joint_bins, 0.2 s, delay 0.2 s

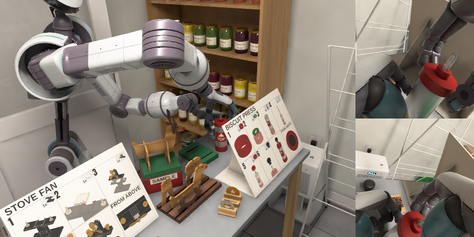R joints 120 37 -132 117 -133 55 -81, 654 -120 150, -1 -2 -100, 100 0 -1, 67, tips 21 14 153, 34 101 154, 9 102 154. L joints 28 19 -35 103 40 -43 54, 651 -110 67, -1 -84 -54, -100 1 0, 26, tips 21 -28 153, 22 -93 154, 9 -56 79. Torso joints 553. Base. Camera 333 -1319 840, 9 88 -47, 99 -15 -8

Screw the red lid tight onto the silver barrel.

126 129 130 127 128 126 121 144 128 128 128 128 128 128 128 128 128 127 128 128 128 128 128 128 23 128 128 128 128 128 128 128 128 128 129 128 128 128
